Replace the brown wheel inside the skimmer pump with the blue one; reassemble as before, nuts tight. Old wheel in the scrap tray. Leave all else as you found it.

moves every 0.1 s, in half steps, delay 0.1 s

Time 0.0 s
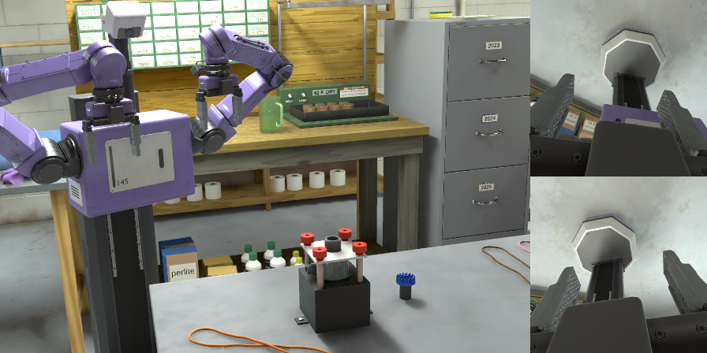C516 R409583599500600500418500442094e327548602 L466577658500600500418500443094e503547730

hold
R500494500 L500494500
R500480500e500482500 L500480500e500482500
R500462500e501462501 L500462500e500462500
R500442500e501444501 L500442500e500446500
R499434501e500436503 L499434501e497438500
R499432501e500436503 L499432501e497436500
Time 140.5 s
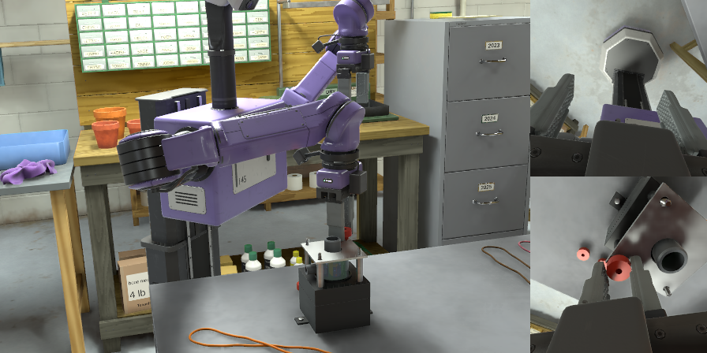C516 R528606521500600500448500415027e446562504 L549562628500600500449500414094e554532708

R561502459e551500503
R561502473
R521502504
R468500536
R439498541
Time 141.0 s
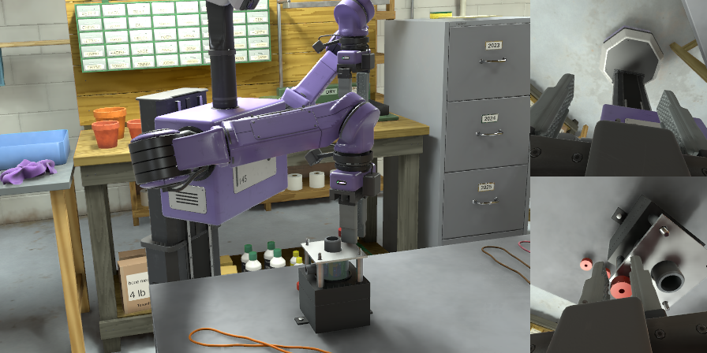C516 R535606517500600500448500415027e452562504 L550563628500600500449500414094e554532708

R441498526
R477498494
R529500462e523506500
R559502457
R561502473
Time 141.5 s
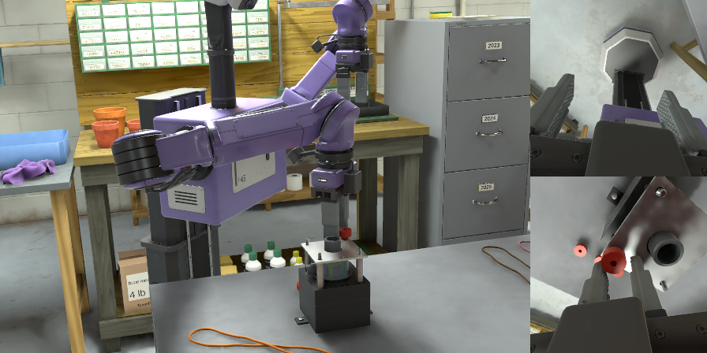C516 R528605521500600500448501415028e446562504 L549562628500600500449500414094e554532708

R521502504
R469500534
R439498541
R441498526
R469498500
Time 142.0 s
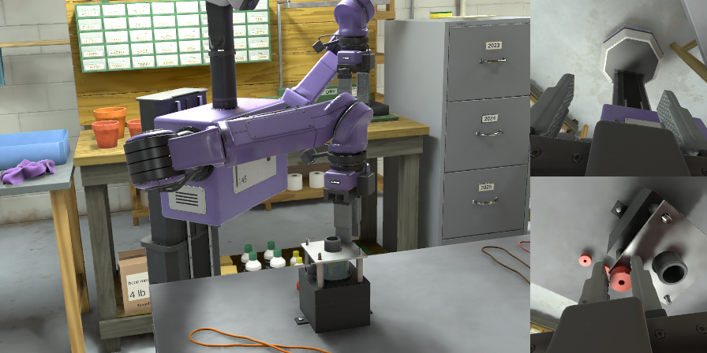C516 R530606520500600500448500415027e448562504 L550562627500600500449500414094e554532708

R506500477
R527502476e523504500
R528502483
R520502491
hold
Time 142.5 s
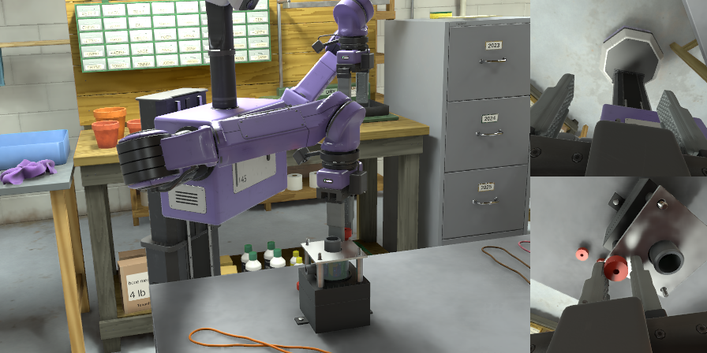C516 R530605520500600500448500415027e447562504 L550562628500600500449500414094e554532708

R503500500
hold
R501500501
hold
hold
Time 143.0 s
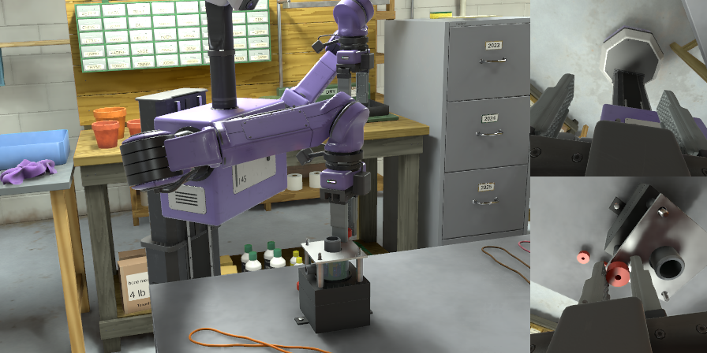C516 R530606519500600500448500415027e448562504 L549562628500600500449500414094e554532708

R513500484
R525500474
R532500481
R524500498
R486500526
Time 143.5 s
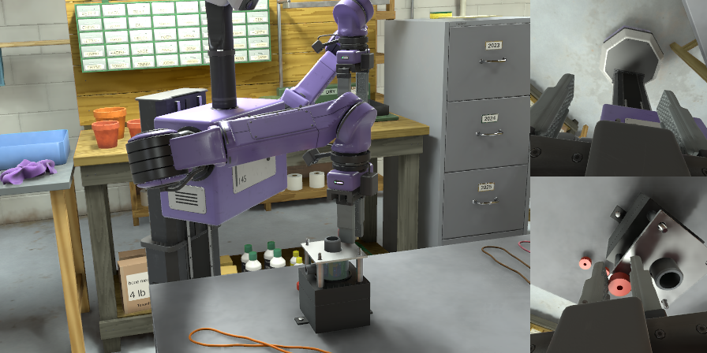C516 R534606517500600500448500415027e451562504 L549562628500600500449500414094e554532708

R448500544
R437498536
R452498512e458514495
R503498480
R548502457
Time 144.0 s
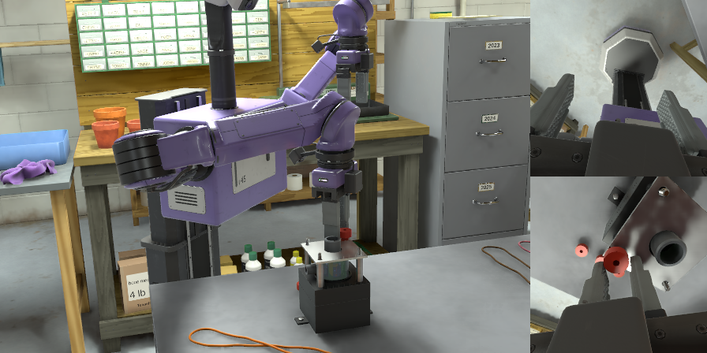C516 R527606522501600500448500415027e446562504 L549562628500600500449500414094e554532708

R562504466
R547502487
R494502520
R451498541e462506496
R438498534
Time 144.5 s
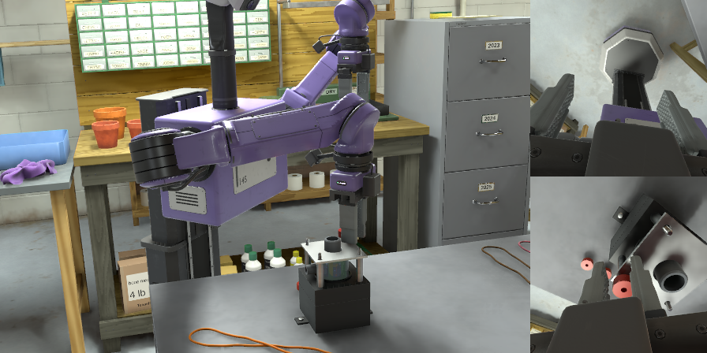C516 R534606518500600500448500415027e452561505 L550563628500600500449500414094e554532708

R451498513
R487498487
R520500472
R539502469
R545502469
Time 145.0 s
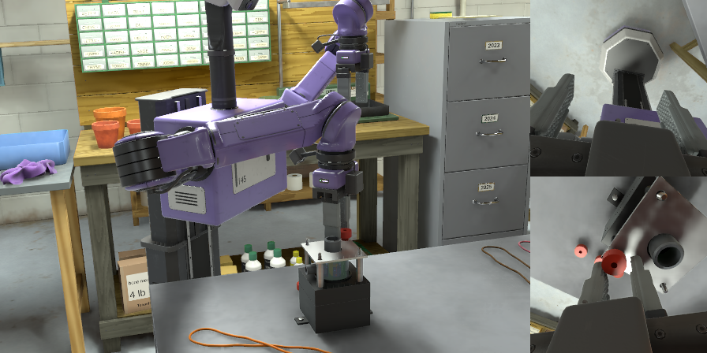C516 R528606520500600501448501415028e446563504 L549562628500600500449500414094e554532708

R537502480
R523502497
R503502511
R485500524
R470498527
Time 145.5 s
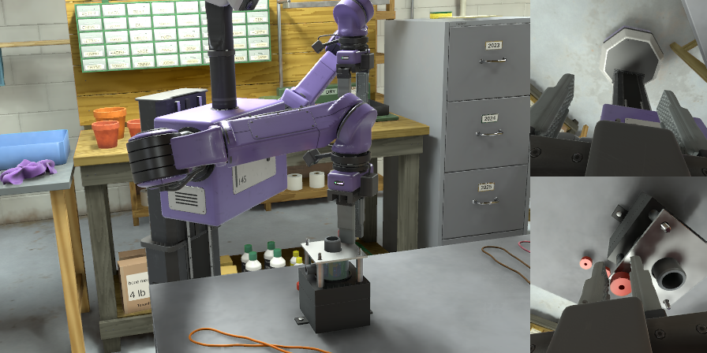C516 R533606518500600500448500415027e451561504 L549562628500600500449500414094e554532708

R462498527
R465498516e473510496
R476498502
R497500486
R515500476
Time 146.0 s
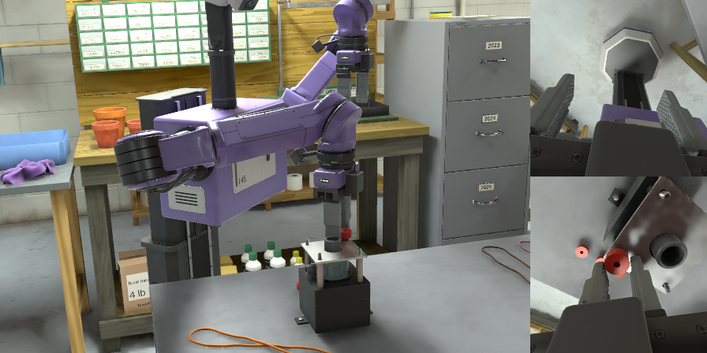C516 R527606521500600500448500415027e446562504 L549562628500600500449500414094e554532708

R521502484
R518502490
R511502497
hold
hold
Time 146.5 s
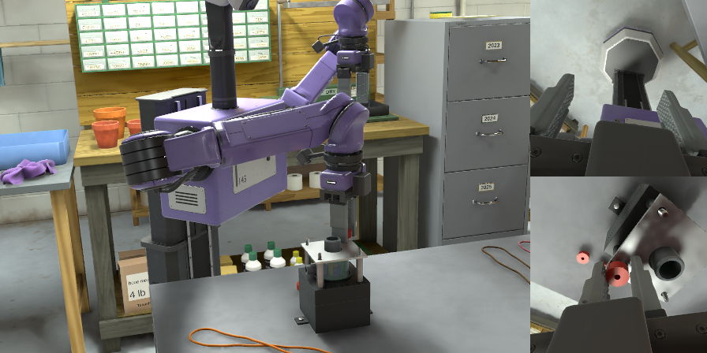C516 R530606519500600500448500415027e448562504 L549562628500600500449500414094e554532708

hold
R500498500500500500473
hold
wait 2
R499500499500506500500
R500500500500540500500
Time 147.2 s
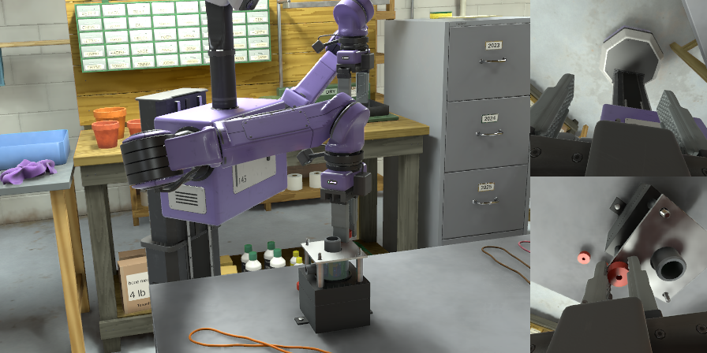C516 R531606519500600500448500415022e449562504 L549562628500600500449500414094e554532708

R500500500500580500500e497488503
R500500500500614500500
R500500500500632500500
R500500500500638500500e494472509
R500500500500640500500
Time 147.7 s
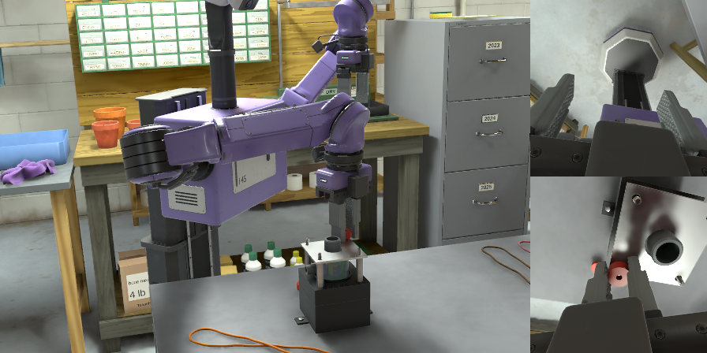C516 R531606519500600500414500448022e448559505 L549562628500600500449500414094e554532708

R500500500500640500500e494474509
R500500500500636500500
R500500500501604499500
hold
hold
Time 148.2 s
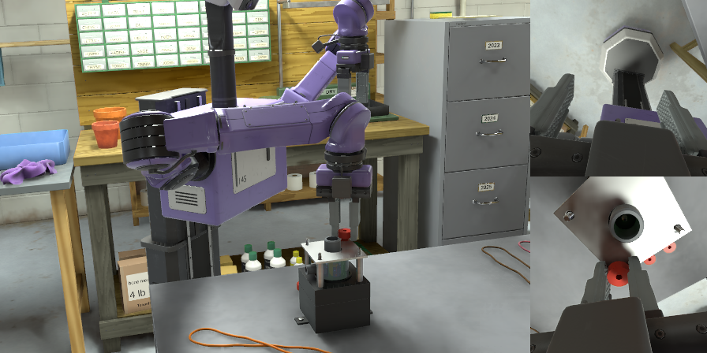C516 R531606519500600500405500531024e448554507 L549562628500600500449500414094e554532708

hold
hold
hold
R499500499500504500511
hold
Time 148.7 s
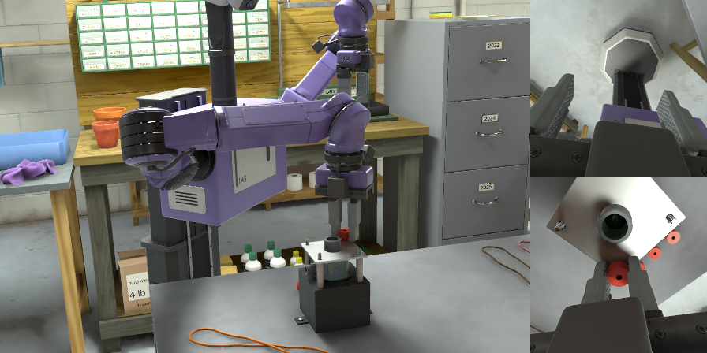C516 R531606519500600500409500542023e447553507 L549562628500600500449500414094e554532708

hold
R500498500
R500494500
R500476503500498500500
R497458509500492500500e497474511
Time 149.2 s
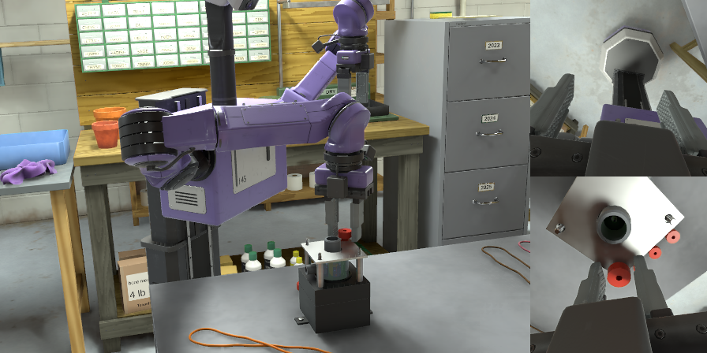C516 R530606519500600500410500543034e447553507 L549562628500600500449500414094e554532708

R487448530500480500500
R473456555499468501500
R465492575500458500500
R462532581500452500500
R466572571500450500500
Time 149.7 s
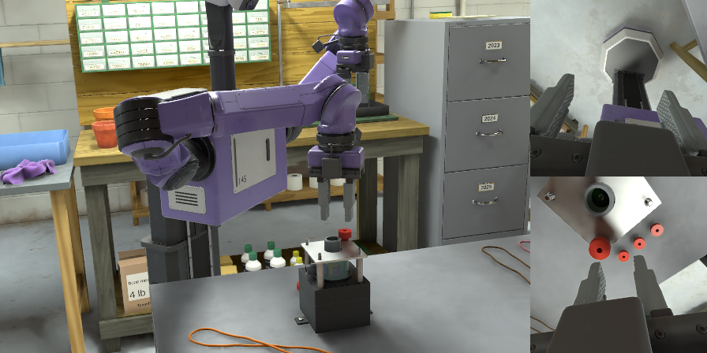C516 R527599527500600500404500528034e446549509 L549562628500600500449500414094e554532708

R473598558500450500500e496544482
R482612541500450500500e501552479
R487618530500450500500e507556479
R490612518500454500500e508550483
R494600511500458500500e510542487
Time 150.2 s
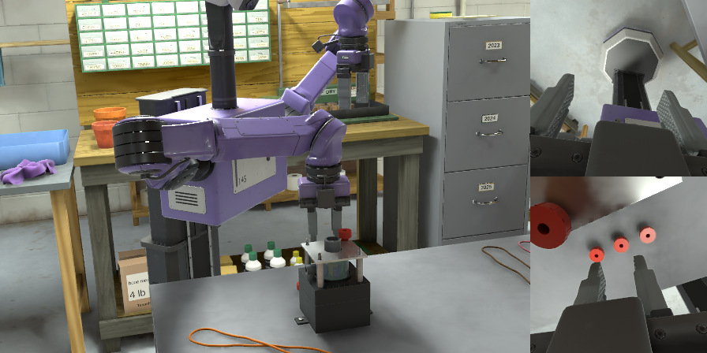C516 R523618537500600499400500495034e445556506 L549562628500600500449500414094e554532708

R496576507500468500500e507534490
R499554504500478500500
R499530501
R500514500500494500500
hold
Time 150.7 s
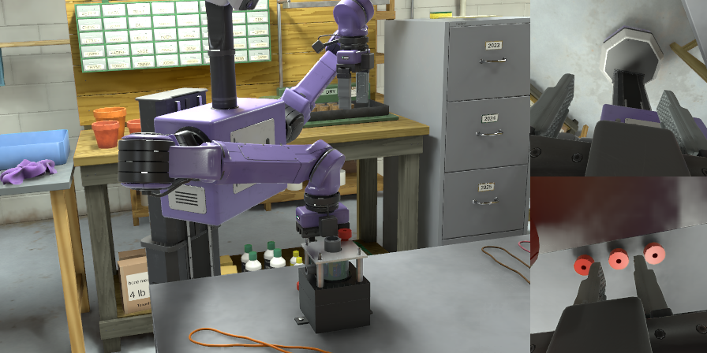C516 R522631538500600499403500478034e446563504 L549562628500600500449500414094e554532708

R500502500
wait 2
R500516500
R500532500
R500544500
R500544500
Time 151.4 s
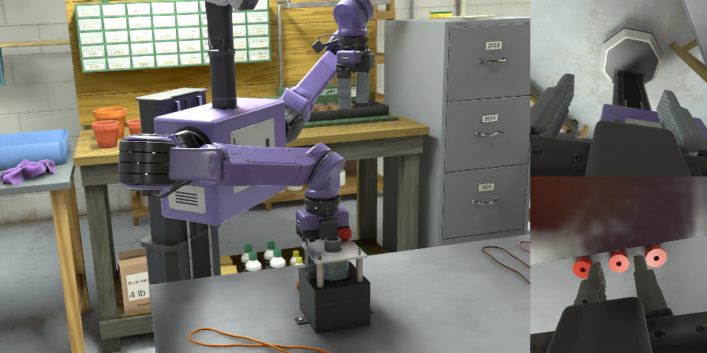C516 R522632538500600500403500477034e447563504 L549562628500600500449500414094e554532708

R500532500
hold
R499506501501500499500
R499502501501500499466
hold
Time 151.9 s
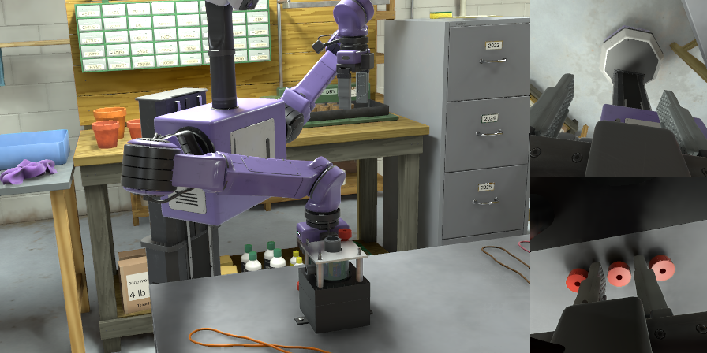C516 R522639538500600500403500477034e448565503 L549562628500600500449500414094e554532708

R500500500500500500500
hold
R500496500
R500474500500494500500
R500444497500486500500
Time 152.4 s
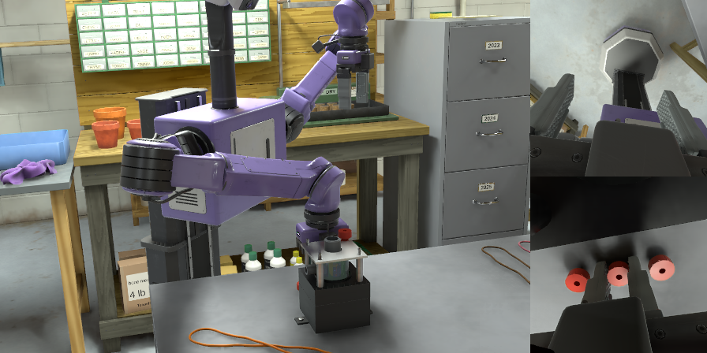C516 R522639538500600500403500477023e448565503 L549562628500600500449500414094e554532708

R500404492500474500500e482480504
R498376484500464500500
R497358472500456500500
R494354458499452501500
R493360436499450501500
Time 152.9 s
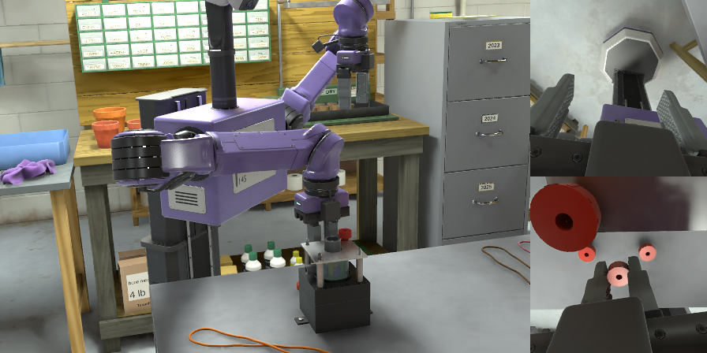C516 R522619535501600500409501458023e444561504 L549562628500600500449500414094e554532708

R488372415499448501500e473484507
R487394391499448501500e473500502
R484420371499448501500
R481456357499450501500
R482490356499452501500
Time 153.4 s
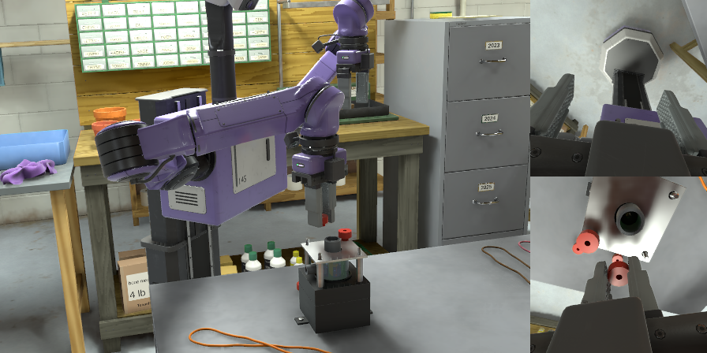C516 R520597517501600500428500430023e438558505 L549562628500600500449500414094e554532708

R484520380499458501500
R488538412499466501500
R493536448499478501500
hold
hold
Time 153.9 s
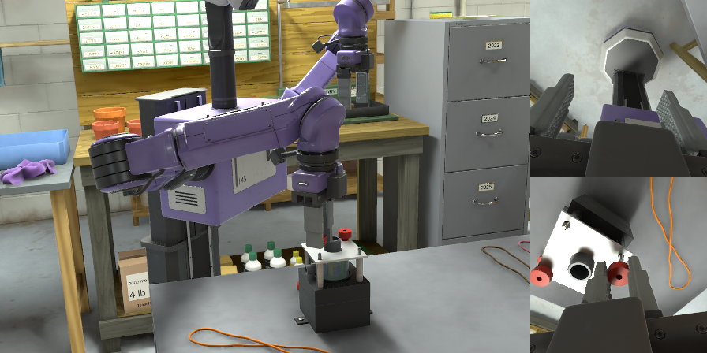C516 R517601498500600500447500415023e435563504 L549562628500600500449500414094e554532708

hold
hold
hold
R500508500
R500516500
R499522501
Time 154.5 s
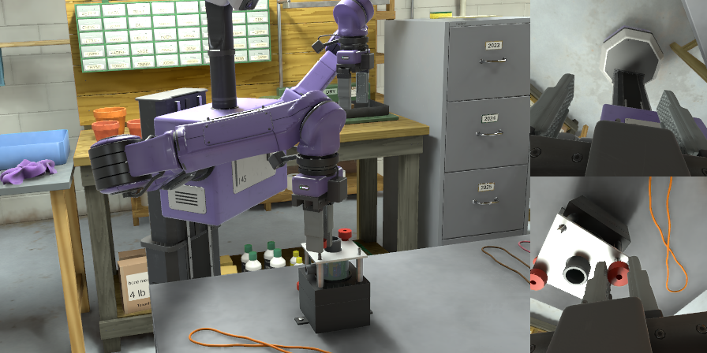C516 R517602498500600500448500415023e435563504 L549562628500600500449500414094e554532708

R499524501
hold
R500510500
hold
hold
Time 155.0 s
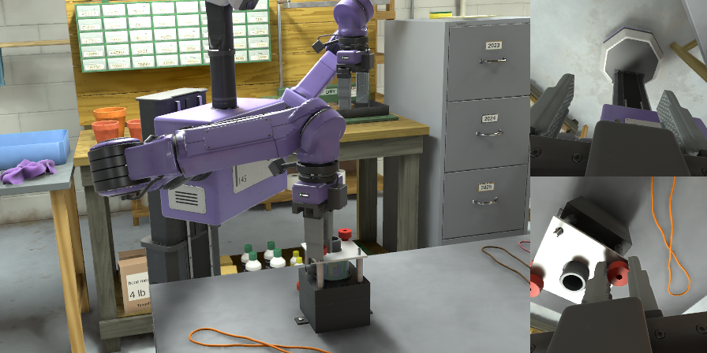C516 R517605498500600500448500415023e435565504 L549562628500600500449500414094e554532708

hold
R499506499500500500510
R499506499500500500504
R507502490
R520498477
R530498476e531498497
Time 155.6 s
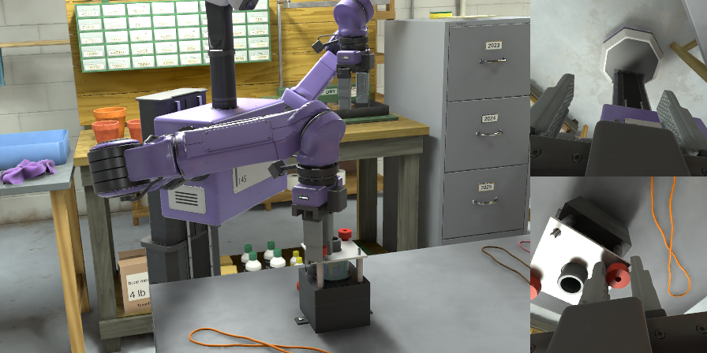C516 R517606498500600500448500415027e435565504 L549562628500600500449500414094e554532708

R530500490
R506500511
R465500538
R439498541
R441498526
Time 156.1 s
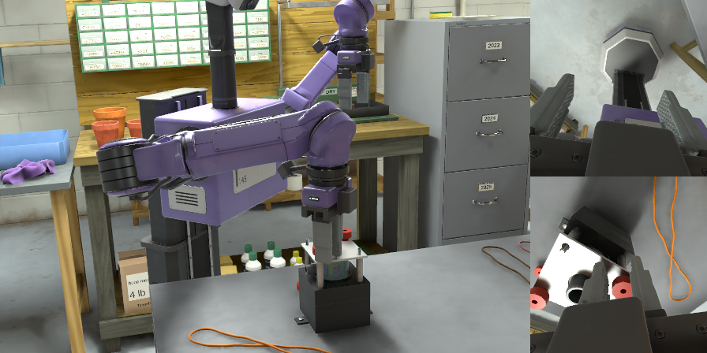C516 R520606497500600500448500415027e437565504 L550562627500600500449500414094e554532708

R477498494
R529500464
R561502459
R559502474
R521502504
